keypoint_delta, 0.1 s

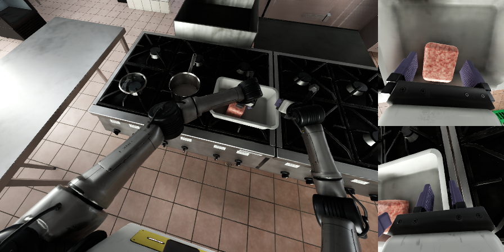R 470 526 365, 15 64 75, 95 11 -28, 36. L 263 532 386, 20 90 39, 89 0 -46, 94. Base. Camera 698, 0 91 42, 100 0 0

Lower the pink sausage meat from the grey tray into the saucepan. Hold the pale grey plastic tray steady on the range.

R501518507505501499497499502 L500523499497500503505499499
